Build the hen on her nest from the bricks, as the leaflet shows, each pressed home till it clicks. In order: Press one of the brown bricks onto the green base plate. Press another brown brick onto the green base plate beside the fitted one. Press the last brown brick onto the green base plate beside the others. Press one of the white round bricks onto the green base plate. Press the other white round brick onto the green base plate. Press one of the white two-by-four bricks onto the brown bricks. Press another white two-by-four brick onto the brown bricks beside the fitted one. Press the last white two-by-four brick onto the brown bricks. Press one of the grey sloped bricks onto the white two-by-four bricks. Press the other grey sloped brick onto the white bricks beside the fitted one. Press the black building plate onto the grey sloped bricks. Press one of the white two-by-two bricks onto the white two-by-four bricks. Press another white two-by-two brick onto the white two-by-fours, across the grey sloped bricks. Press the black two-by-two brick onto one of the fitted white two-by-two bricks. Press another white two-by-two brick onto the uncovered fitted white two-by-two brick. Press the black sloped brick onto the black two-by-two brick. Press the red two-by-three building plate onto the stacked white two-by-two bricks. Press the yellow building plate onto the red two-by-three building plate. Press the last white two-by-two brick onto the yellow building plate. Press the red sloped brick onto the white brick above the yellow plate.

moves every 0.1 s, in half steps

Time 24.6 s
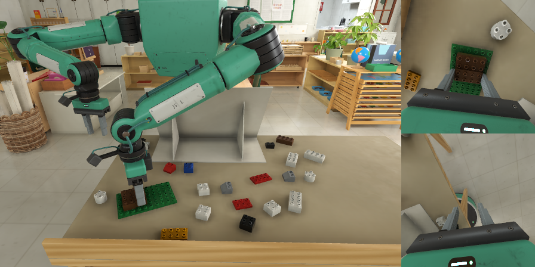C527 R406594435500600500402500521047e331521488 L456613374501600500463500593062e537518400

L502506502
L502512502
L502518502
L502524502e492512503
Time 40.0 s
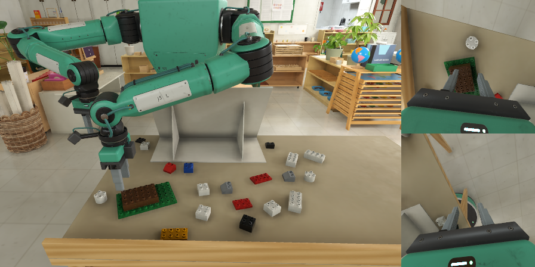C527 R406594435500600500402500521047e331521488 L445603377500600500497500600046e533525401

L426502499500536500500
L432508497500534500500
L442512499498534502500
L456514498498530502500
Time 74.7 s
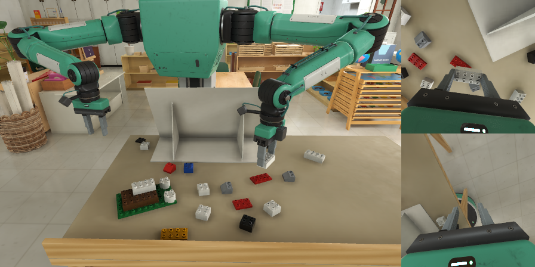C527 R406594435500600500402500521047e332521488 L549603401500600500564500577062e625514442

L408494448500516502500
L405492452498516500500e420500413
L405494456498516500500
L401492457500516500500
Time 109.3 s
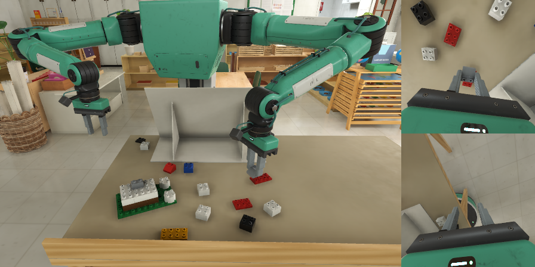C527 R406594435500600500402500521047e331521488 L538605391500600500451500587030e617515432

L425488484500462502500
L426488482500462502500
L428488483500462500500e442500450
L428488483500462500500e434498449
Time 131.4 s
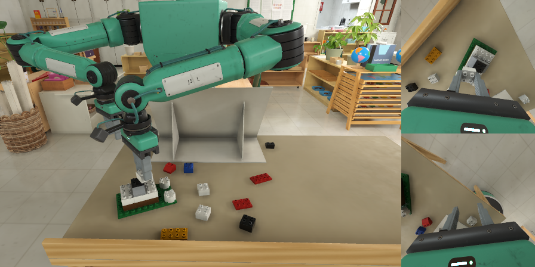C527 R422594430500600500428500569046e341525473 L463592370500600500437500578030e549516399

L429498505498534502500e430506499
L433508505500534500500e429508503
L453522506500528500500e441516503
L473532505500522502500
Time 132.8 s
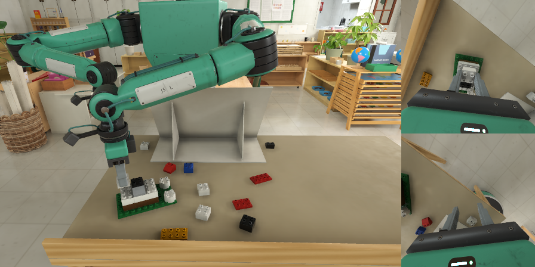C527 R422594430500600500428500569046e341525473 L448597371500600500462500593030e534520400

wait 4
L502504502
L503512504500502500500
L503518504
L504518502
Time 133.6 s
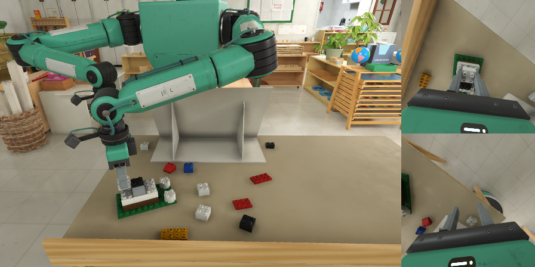C527 R422594430500600500428500569046e341525473 L448599372500600500463500593030e534521400

L504516502
L506510503
L504506502
L502506502
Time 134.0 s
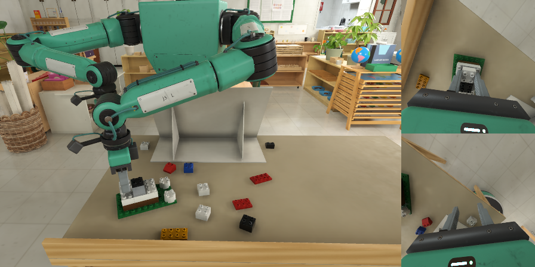C527 R422594430500600500428500569046e341525473 L448603372500600500463500593030e534523400

L502506502
L502504502
L502508502
L502514502
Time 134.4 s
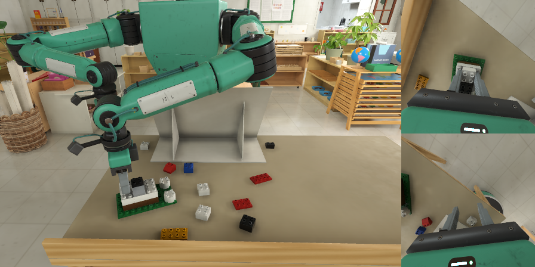C527 R422594431500600500428500569046e341525473 L448604372500600500463500593030e534524400

L502520502
L502524502
L502522502
hold
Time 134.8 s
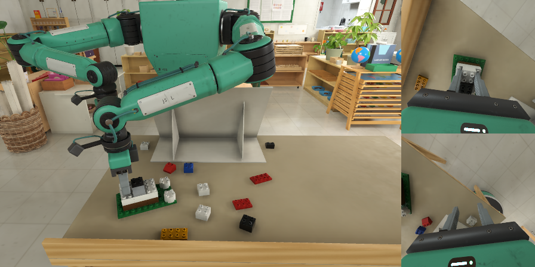C527 R423594431500600500428500569046e341525473 L448604372500600500463500593030e534524400

hold
L504510502500500500500
L504500502500500500511
L502498502
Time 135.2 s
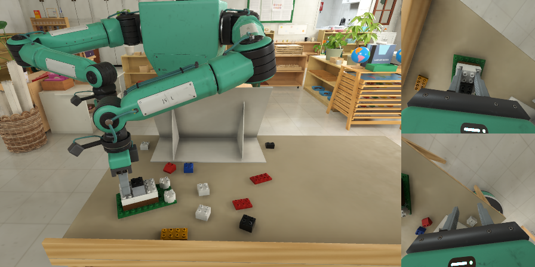C527 R422595430500600500428500569046e341525473 L448604372500600500463500593030e534524400

hold
hold
L504492502
L504470501e500480498
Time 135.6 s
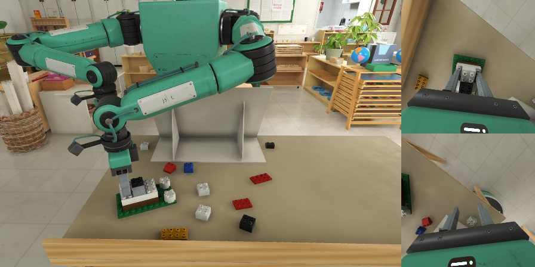C527 R422594430500600500428500569046e341525473 L448604372500600500463500593041e534524400

L508446503500502500500
L529434508500506500500
L555438515500508500505
L580464520500506500500
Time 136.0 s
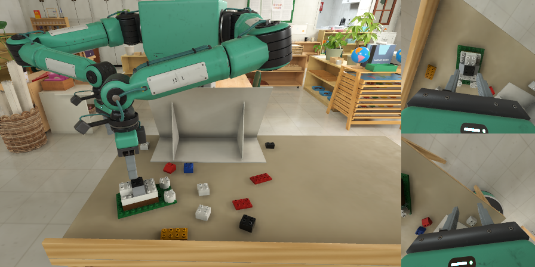C527 R422594430500600500428500569046e341525473 L456591374500600500467500594046e542516399

L596498524500506500500e588488503
L602520525500508500500
L600528525502508500500
L596534524502508500500
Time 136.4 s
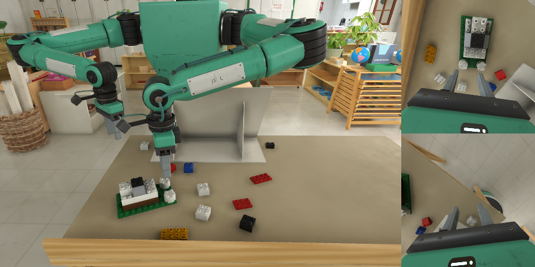C527 R422594430500600500428500569046e341525473 L478595379500600500472500596046e563516401

L596536524500508500500
L590534524500508500500e572506523
L580534522500508498500
L562530518500508498500
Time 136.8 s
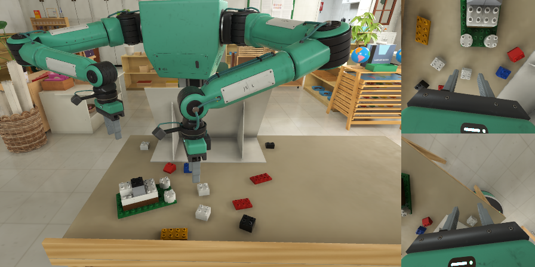C527 R423594430500600500428500569046e341525473 L497603383500600500479500598046e580517406

L545528514502506500500
L521514507
L506504503
hold
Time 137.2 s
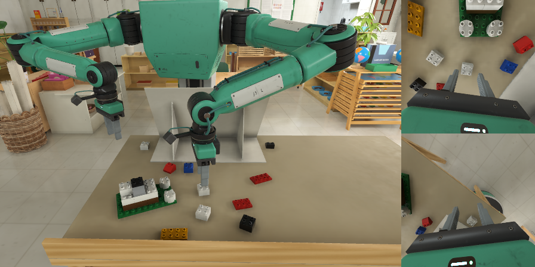C527 R423594430500600500428500569046e341525473 L501606384499600500480500598046e585519409

hold
hold
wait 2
L498498502
hold
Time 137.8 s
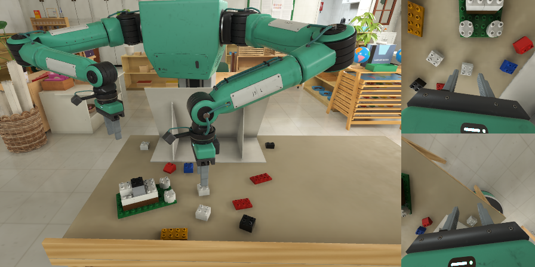C527 R423594430500600500428500569046e341525473 L500606384500600500480500598046e585519409

hold
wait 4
L502516498
L504532497
L504536499
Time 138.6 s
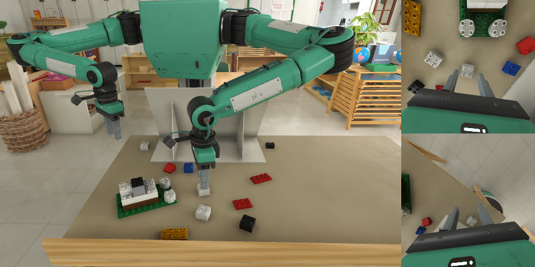C527 R423594430500600500428500569046e341525473 L501609384500600500480499598046e584521409

L502530500498500500500
L500522502
L500514502
hold
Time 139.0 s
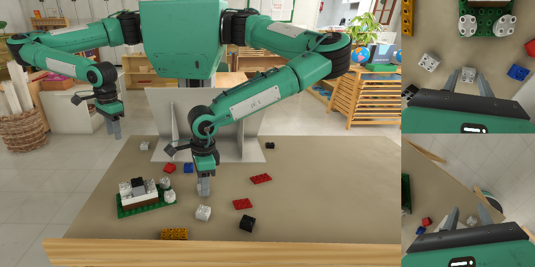C527 R423594430500600500428500569046e341525473 L501615383500600500480500598046e583524408

L502500502
L502498502500500500471
hold
hold
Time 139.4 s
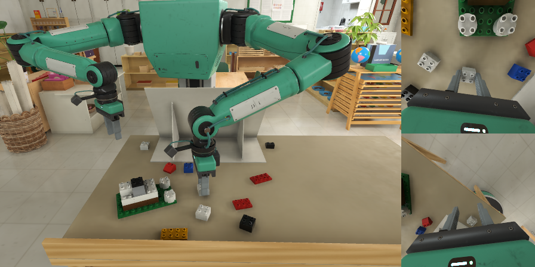C527 R423594430500600500428500569046e341525473 L501616384500600500480500598031e584524409

hold
hold
hold
L488476498500498500500
L472452496500494500500e477476487
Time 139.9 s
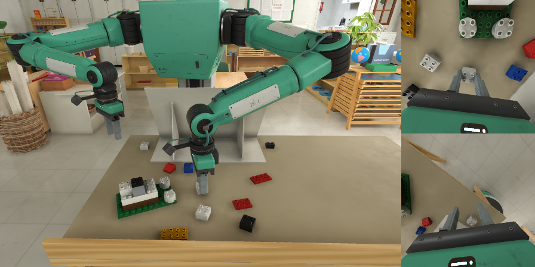C527 R423594430500600500428500569046e341525473 L499613383500600500479500598030e583524408

L446444493500492500500
L421446490500490500500
L409452488500488498500
L403454488500488500500
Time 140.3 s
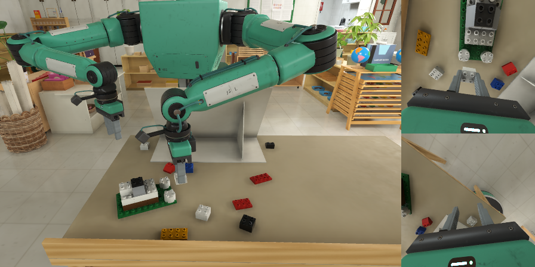C527 R422594430500600500428500569046e341525473 L482602381500600500471500596030e571519403

L407460488498488500500e412486479
L413466489498490500500
L435484492500492502500
L456500494500492502500
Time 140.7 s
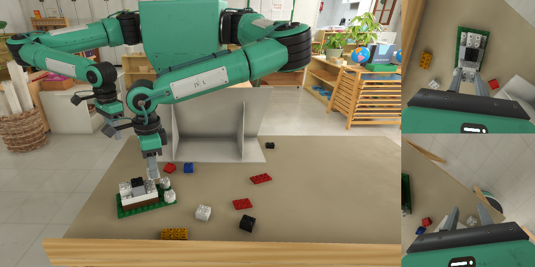C527 R422594430500600500428500569046e341525473 L466596378500600500465500594030e554517400

L480504497
hold
hold
hold
hold
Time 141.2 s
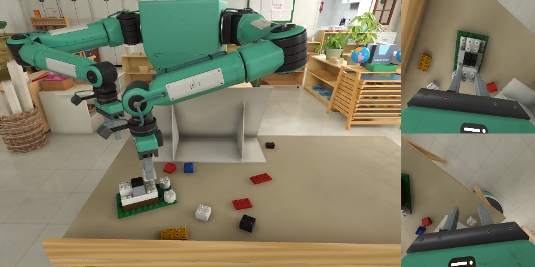C527 R423594430500600500428500569046e341525473 L464597378500600500463500593030e552518400

hold
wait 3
L500506500
L498514500
L500520500
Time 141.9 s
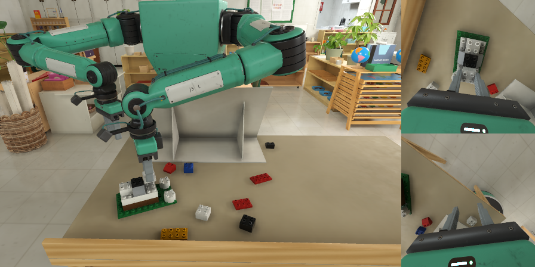C527 R422594430500600500428500569046e341525473 L463599378500600500463500593030e551519400

L500520502
L500516502
L498510500
L500506500
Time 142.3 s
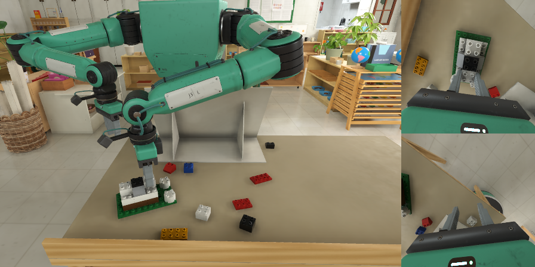C527 R422594430500600500428500569046e341525473 L463603378500600500463500593030e550522400

L500506502
L502504502
L502504502
L502510502
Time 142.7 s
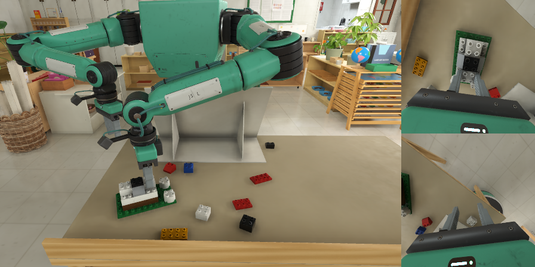C527 R422594430500600500428500569046e341525473 L463604377500600500463500593030e550522400

L502516502
L502520502
L502522502
L502524502
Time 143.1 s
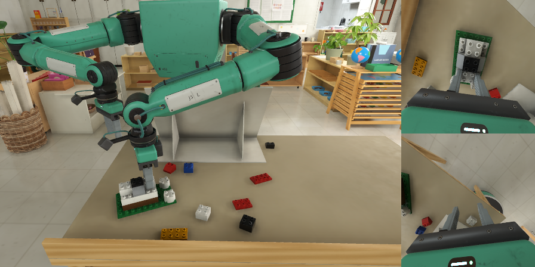C527 R423594431500600500428500569046e341525473 L463604377500600499463500593030e550523400

hold
hold
L502512502e496500499
L502502502500500500511
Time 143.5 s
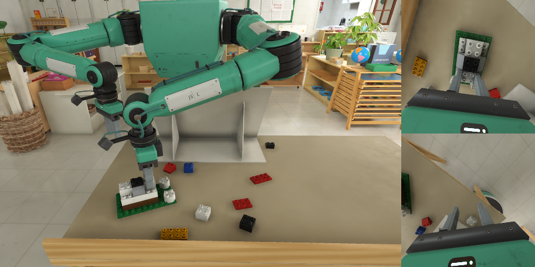C527 R423594431500600500428500569046e341525473 L463604377500600499463500593030e549523400

L502500502
L502496502500500500500
hold
L504490502
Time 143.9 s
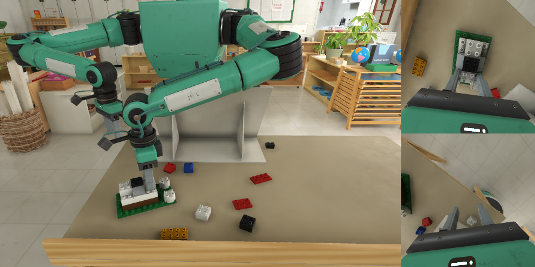C527 R422594430500600500428500569046e341525473 L463604378500600500463500593041e550522400

L504470501500496500500
L508444497500492500500
L530430488500484500500
L559434479500478500505
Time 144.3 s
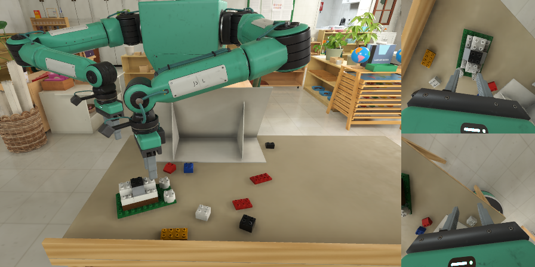C527 R422594430500600500428500569046e341525473 L467593376500600500455500589041e554517400

L584462471500474500500e565476508
L597492464500474500500e571490513
L602514463500474500500e572502517
L604526463500474500500e572512521
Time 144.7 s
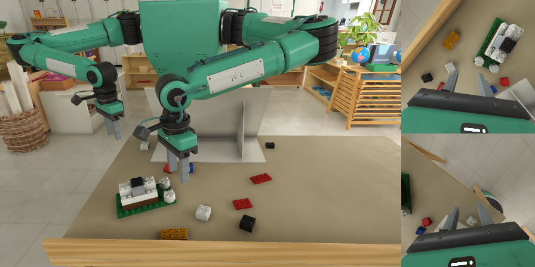C527 R423594430500600500428500569046e341525473 L485591369500600500440500580046e570514403

L602528463500474500500e566514523
L600528462500474500500e556514521
L600528462500474498500e554514523
L600528460500474500500e548512522
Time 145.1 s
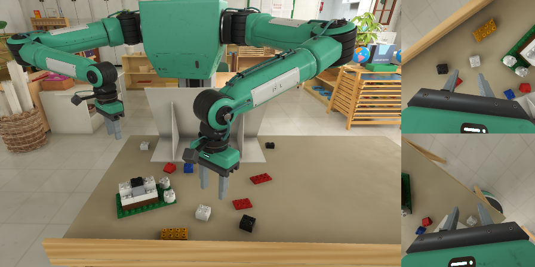C527 R423594430500600500428500569046e341525473 L510598359500600500424500565046e584517408

L595528464500474500500e542514521
L589528467500474500500e534510518
L566528476500476500500e521516513
L546524484498480500500e509512505
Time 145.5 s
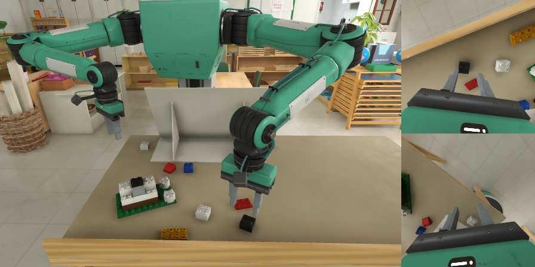C527 R423594430500600500428500569046e341525473 L527605352500600500413499550046e592519412

L525514493498488498500e500508500
L506502499
hold
L500498502500500500500
L500498502
hold
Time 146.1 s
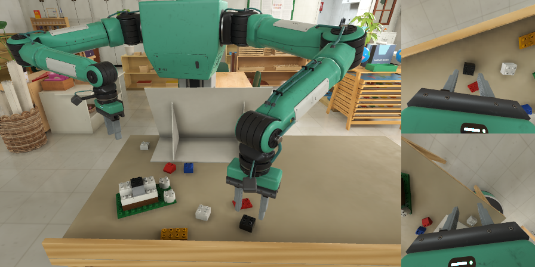C527 R423594430500600500428500569046e341525473 L529606352500600500411500546046e593520413

hold
hold
L498516504
L496532503
L498536504
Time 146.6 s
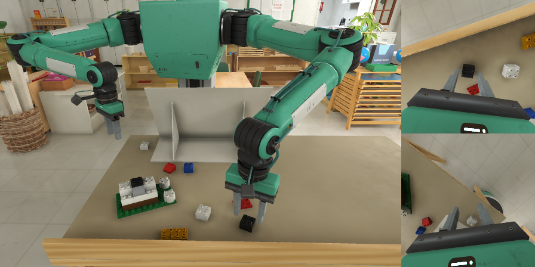C527 R423594430500600500428500569046e341525473 L529611352500600500411500547046e592522412

L500530502
L502522502
L500512502
L500504502
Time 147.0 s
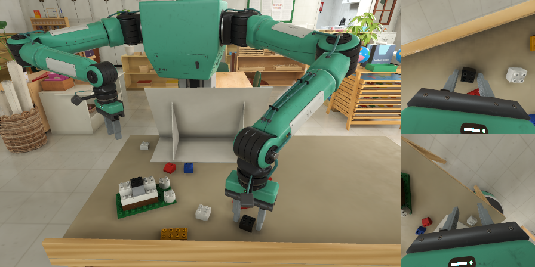C527 R423594430500600500428500569046e341525473 L529616352500600500411500546046e591524412

L500500502
L500498502500500500471
hold
hold
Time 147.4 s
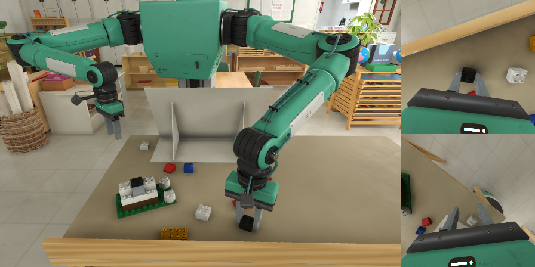C527 R423594430500600500428500569046e341525473 L529616352500600500411500546031e591525412

hold
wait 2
L487478504500504500500
L471458508500508500500
L444452515500514500500e476478485
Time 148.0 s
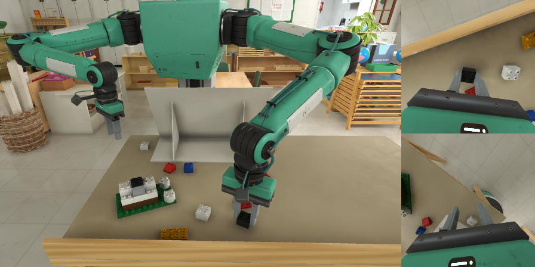C527 R423594430500600500428500569046e341525473 L526612352500600500413500549030e590523412

L421460522500520500500e459480477
L406466524500524500500
L400470525500524500500
L402470526500524500500
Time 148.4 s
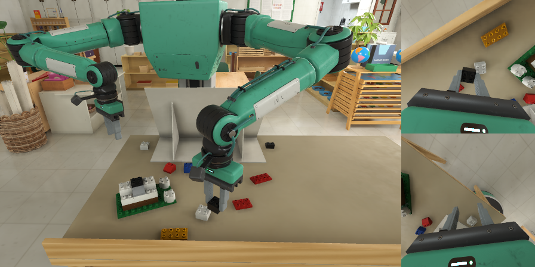C527 R423594430500600500428500569046e341525473 L509605356500600500421500561030e581520407

L400472525500524500500e429496475
L400472525500524502500e428490477
L402474526500522502500
L402474526500522500500
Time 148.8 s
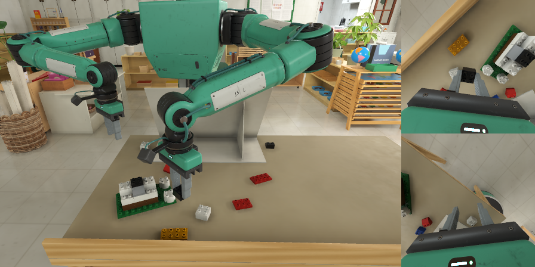C527 R423594430500600500428500569046e341525473 L487599362500600500433500574030e566518402

L400472525498524500500
L400472525498524500500e417494489
L402474526500522500500e414490493
L408478525500522502500e418494496
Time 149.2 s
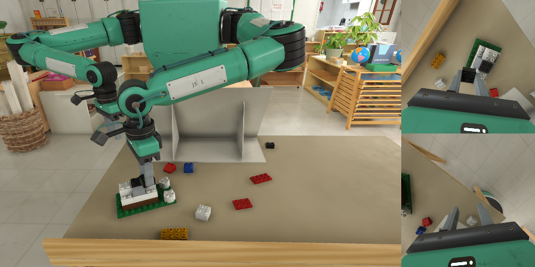C527 R422594430500600500428500569046e341524473 L462593368500600500449500586030e548516399

L417484522500522502500
L435496516500520500500
L460506511500514500500
L483510508500508502500
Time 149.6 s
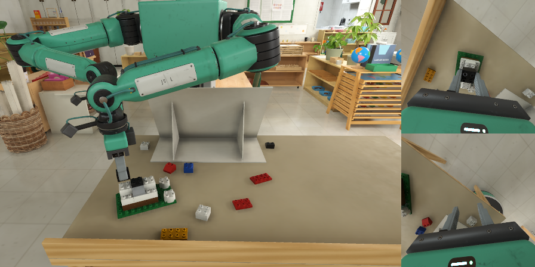C527 R422594430500600500428500569046e341525473 L448592371500600500462500592030e535517399

L496502503
hold
hold
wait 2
L504498502
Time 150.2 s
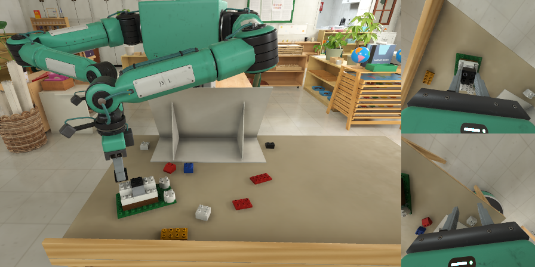C527 R422594430500600500428500569046e341525473 L447593371499600500463500593030e534518400

hold
hold
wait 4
L504506502
L503516504500500498500
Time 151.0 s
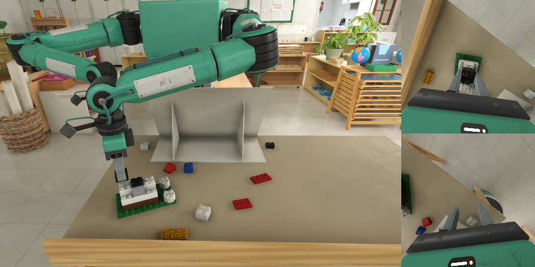C527 R422594430500600500428500569046e341525473 L447593371499600500463500593030e535518400

L503520504
L502518502
L502514500
L504510502
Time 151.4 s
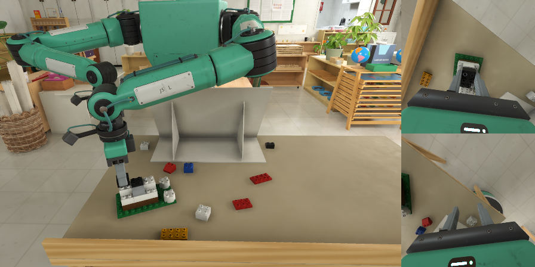C527 R422594430500600500428500569046e341525473 L447597372500600500463500593030e534521400

hold
L506500503
L504500502
L502502502
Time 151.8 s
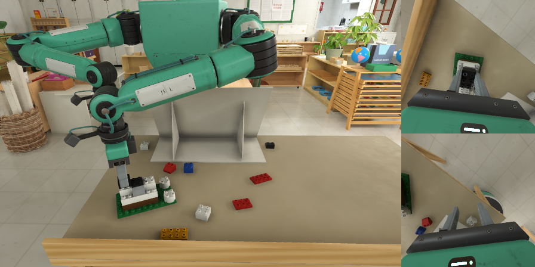C527 R422594430500600500428500569046e341525473 L448598372500600500463500593030e534521400

L502504502
L502504500
L502510500
L502516500
